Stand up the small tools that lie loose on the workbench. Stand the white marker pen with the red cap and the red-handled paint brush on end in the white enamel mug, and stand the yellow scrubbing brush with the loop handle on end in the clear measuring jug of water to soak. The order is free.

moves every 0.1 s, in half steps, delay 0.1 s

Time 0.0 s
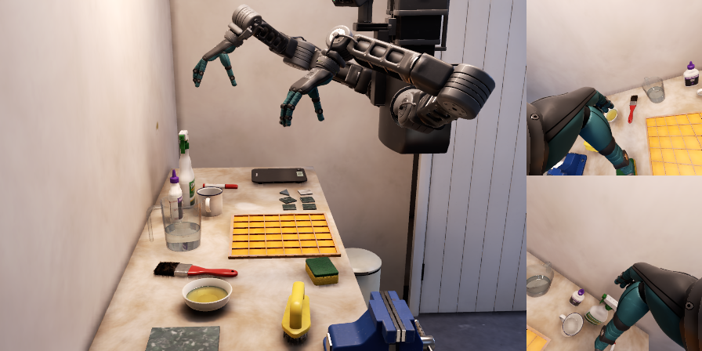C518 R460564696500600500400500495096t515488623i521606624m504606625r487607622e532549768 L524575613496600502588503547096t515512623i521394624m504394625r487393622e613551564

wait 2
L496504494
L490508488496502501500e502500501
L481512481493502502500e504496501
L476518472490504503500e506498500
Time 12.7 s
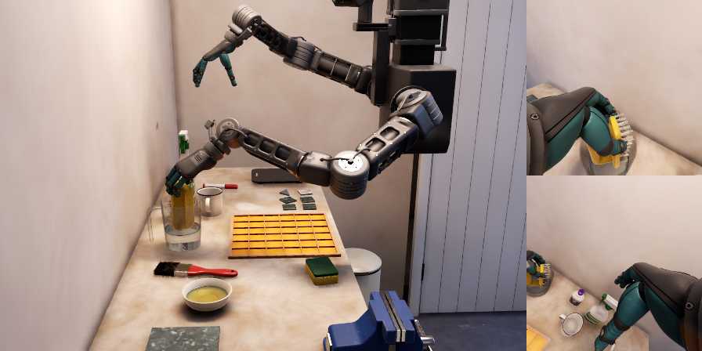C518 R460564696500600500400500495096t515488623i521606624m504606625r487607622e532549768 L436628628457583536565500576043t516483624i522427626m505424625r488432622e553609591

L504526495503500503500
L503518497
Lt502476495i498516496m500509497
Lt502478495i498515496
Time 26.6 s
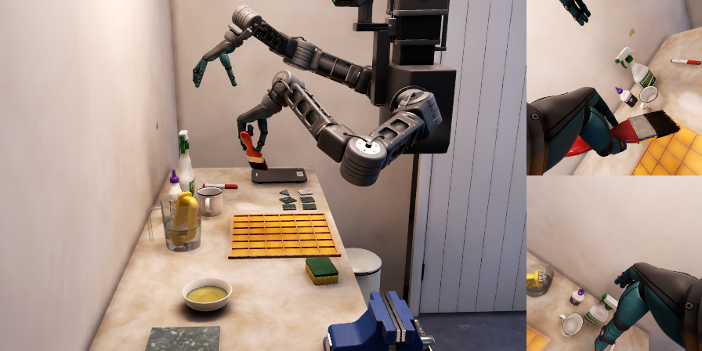C518 R460564696500600500400500495096t515488623i521606624m504606625r487607622e532549768 L486605654487598487592507462019t516482624i516441625m506455562r490457556e558596580

L458510553486536510500
L452514551486536510500
L448518551486536510500
L444520550485534512500
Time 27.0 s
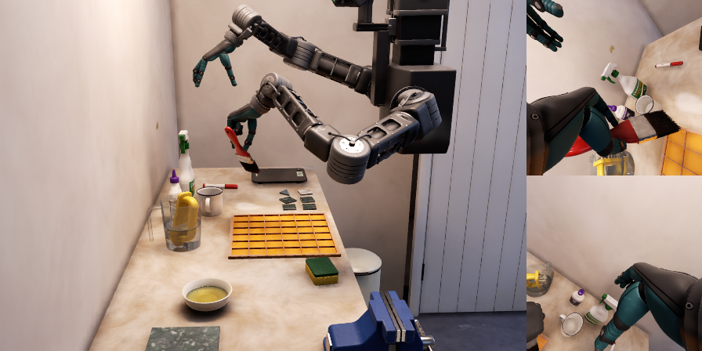C518 R460564696500600500400500495096t515488623i521606624m504606625r487607622e532549768 L477607665477595481578507438019t516482624i516441625m506455562r490457556e551597588

L440520549487534512500
L437524545486534514500
L434528542486534514500
L429530543486534514500
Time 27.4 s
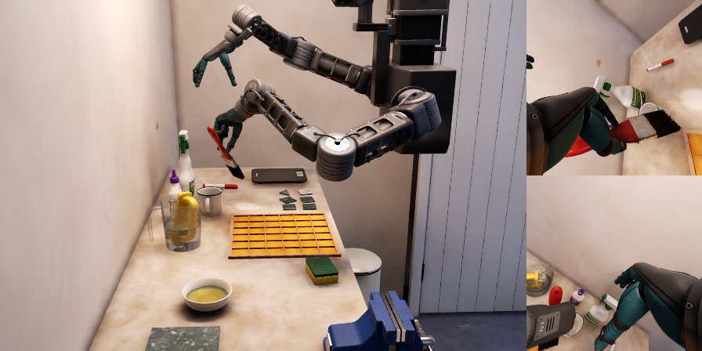C518 R460564696500600500400500495096t515488623i521606624m504606625r487607622e532549768 L463611675464591479560505420019t516482624i516441626m506455562r490457556e544598597

L426532540486534514500
L430532535488530515500
L437530528490526516500
L448522520492520512500
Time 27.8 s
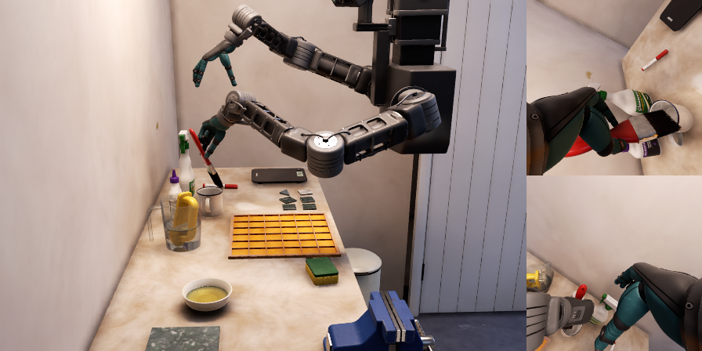C518 R460564696500600500400500495096t515488623i521606624m504606625r487607622e532549768 L448618684450584481539502408019t516482624i516441626m506455562r490457556e539599607

L461516514493516508500
L480508508
Lt503475494i505524491
L500500500t502483497i503516495r500500499
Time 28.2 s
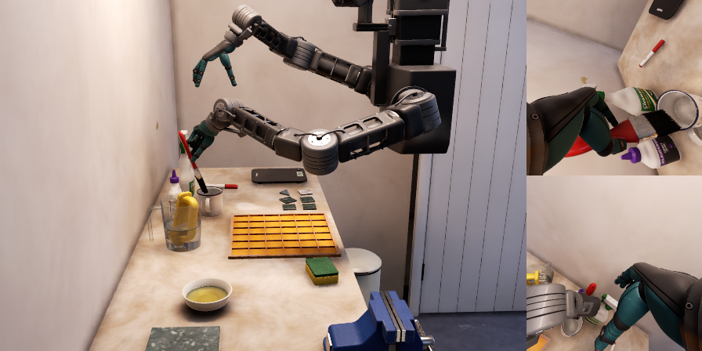C518 R460564696500600500400500495096t515488623i521606624m504606625r487607622e532549768 L439621687443580483528499404019t516482624i516441626m506455562r490457556e536599613

Lt502481496i503518493
L499500502t501476495i504523491
L501498509502502494500t501473493i505526489r500500501
L505502517501502490500t501469491i505528487
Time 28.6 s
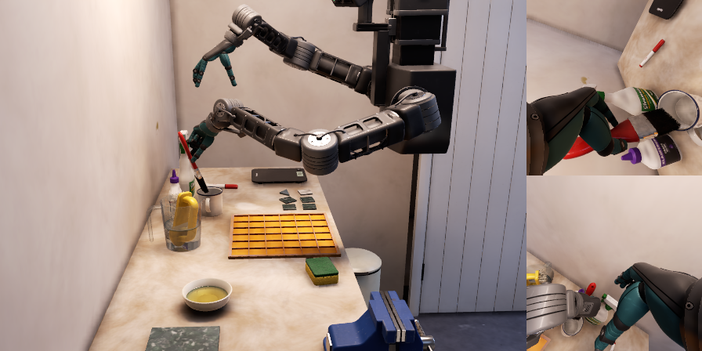C518 R460564696500600500400500495096t515488623i521606624m504606625r487607622e532549768 L439621687443580483528500404020t518482624i516441626m506455562r490457555e536599613

L507520517501502490500t502467490i506531485
L509544512
L511560506501500496500e508520496
L509562503
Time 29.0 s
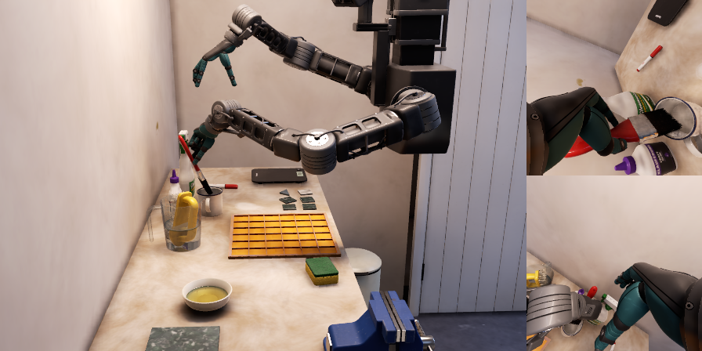C518 R460564696500600500400500495096t515488623i521606624m504606625r487607622e532549768 L440626690447584485527499404019t517481624i516441626m506455562r490457556e536601616

L508560501
L508552503
L506538502501502498500t501471492i505528487
L502528501t500480496i503520492r500500499
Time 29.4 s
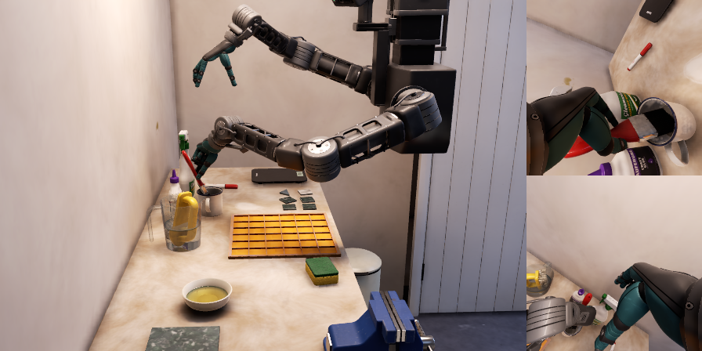C518 R460564696500600500400500495096t515488623i521606624m504606625r487607622e532549768 L442639691448584485527499404018t517481624i516441626m506455562r490457556e538605615

L502520501501500498500t500479495i503521491
L502514501t501475494i505524490
L502506501t501471492i505527488
Lt502468491i506529486
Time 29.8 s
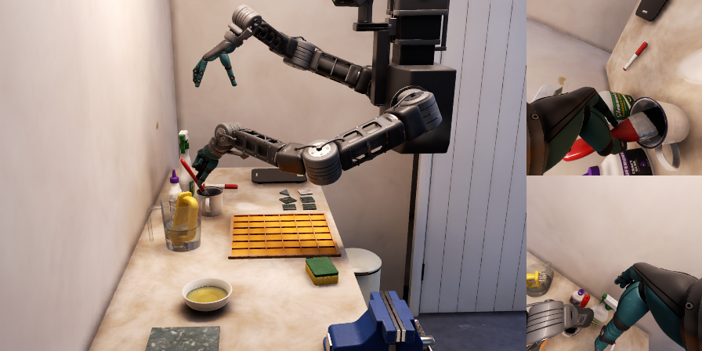C518 R460564696500600500400500495096t515488623i521606624m504606625r487607622e532549768 L443643691449585485526499404019t517482624i515441626m506455562r490457555e538607615

Lt502467490i506531485r500500501
hold
L500504500t501475494i504524490
Lt500491499i501508498r500500499
Lt500501500i499499500r500500499
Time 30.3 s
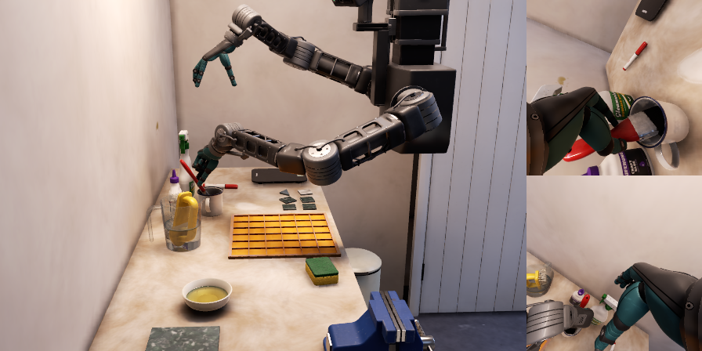C518 R460564696500600500400500495096t515488623i521606624m504606625r487607622e532549768 L443643691449585485527499404019t517482624i517441626m506455562r490457556e538608615

L502502501t500503500i498497500
Lt500504499i499495499
Lt499514499i499477498m500501505r500502505
Li499479499m500501504r500503506
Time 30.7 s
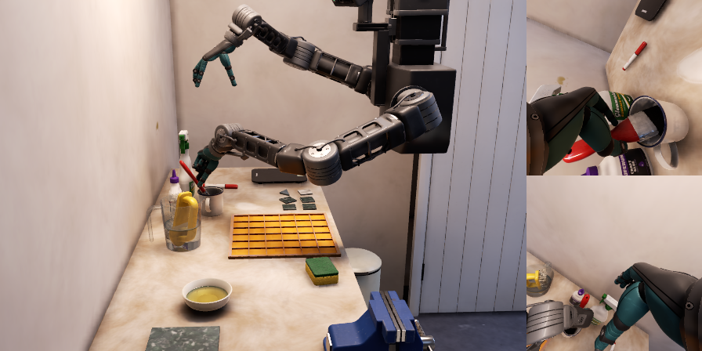C518 R460564696500600500400500495096t515488623i521606624m504606625r487607622e532549768 L443644691449585485526499404024t517486624i516438626m506455562r490457555e538608615

Lt499505500i500486500m500501509r500503507
L502498501t499495500m500501507r500501506
L514488503t499491500m500500506r500500505
L529476508i500501500m500500503
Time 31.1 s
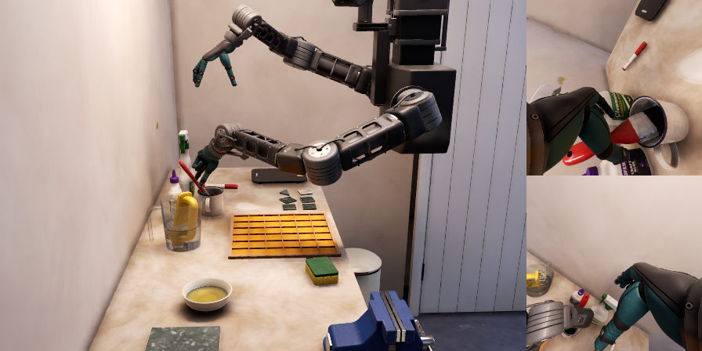C518 R460564696500600500400500495096t515488623i521606624m504606625r487607622e532549768 L443644691449585485526499404042t516494624i515418625m506457571r490460563e538608615

L547464512
L559458519
L573458528501502498500
L582462538501506498500
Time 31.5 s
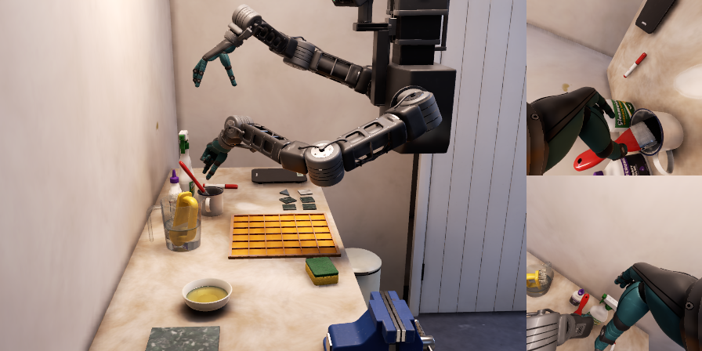C518 R460564696500600500400500495096t515488623i521606624m504606625r487607622e532549768 L452637694449585485526499404035t515488624i515419625m506457574r490460566e540607611

L589474549501508498500e501494492
L590486558501510498500
L586494567501512498500
L581498576501514496500
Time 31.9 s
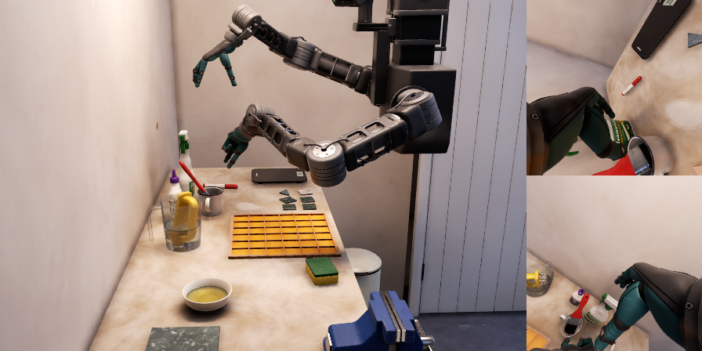C518 R460564696500600500400500495096t515488623i521606624m504606625r487607622e532549768 L470631704449585488521499402035t515488624i515419625m506457574r490460566e541606609

L573504581501514498500
L565512587501516498500
L549522594501516498500
L533530599501516498500
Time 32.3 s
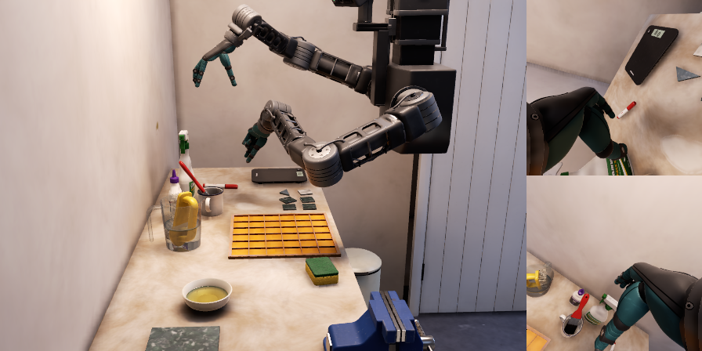C518 R460564696500600500400500495096t515488623i521606624m504606625r487607622e532549768 L486632721449586494511500401035t515488624i515419625m506457574r490460566e539609617

L510542597500518500500
L487552591499518502500
L464560578501518503500
L447564566501516503500
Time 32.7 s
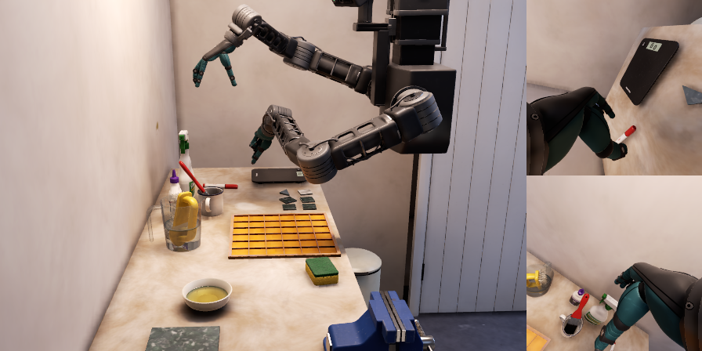C518 R460564696500600500400500495096t515488623i521606624m504606625r487607622e532549768 L488640741449586500499499400035t515488624i515419625m506457574r490460566e536612633

L438560548501512503500
L441552534501510503500
L450542520501508503500e497486539
L460530511e492478527
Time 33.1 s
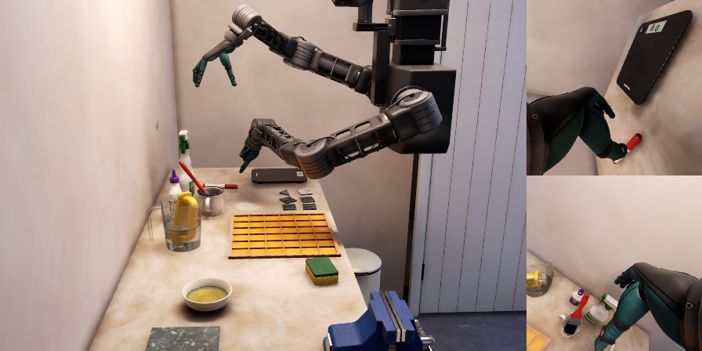C518 R460564696500600500400500495096t515488623i521606624m504606625r487607622e532549768 L477653753448585505489499401035t515488624i515419625m506457574r490460566e537613647

L475514504e495484513
L492506499500502500500
hold
hold
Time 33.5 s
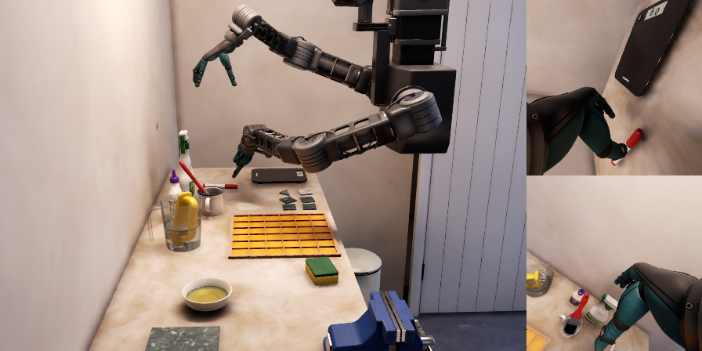C518 R460564696500600500400500495096t515488623i521606624m504606625r487607622e532549768 L472657755448585507487500401035t515488624i515419625m506457574r490460566e536610650

L500500500
hold
L496508499t500496501i500505500
L491522495e496492501
L487536493i500505500e495488502
